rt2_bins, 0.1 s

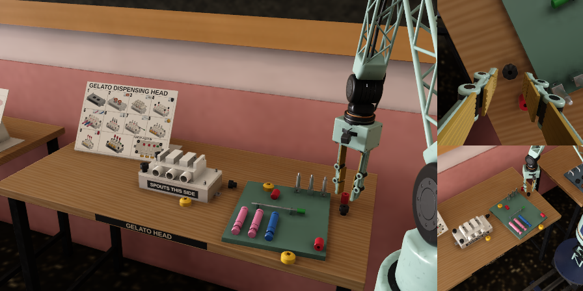R 239 -571 94, 0 0 -100, 87 -49 0, 44. Base. Camera 206 712 765, 32 -86 -40, -93 -36 2

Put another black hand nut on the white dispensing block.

0 128 128 121 128 128 128 191 128 128 128
